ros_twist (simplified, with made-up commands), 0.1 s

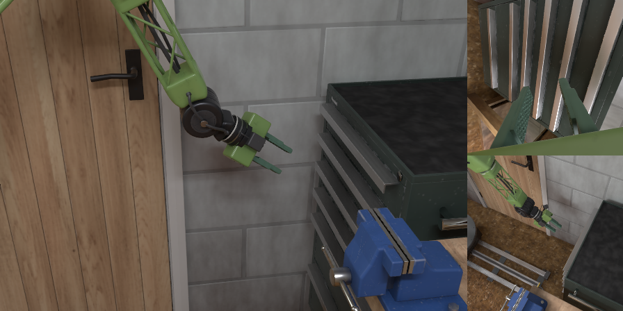R 1008 20 182, 80 -7 -60, 60 27 76, 43. Base. Camera 522 -969 761, 31 83 -46, 94 -34 0

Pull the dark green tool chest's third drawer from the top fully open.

twist: {linear: {x: 0.142, y: -0.069, z: -0.154}, angular: {x: 0.39, y: -0.16, z: -0.47}}
gripper: {position: 0.043}
cmd_vel: {linear: {x: 0.000, y: 0.000}, angular: {z: 0.00}}
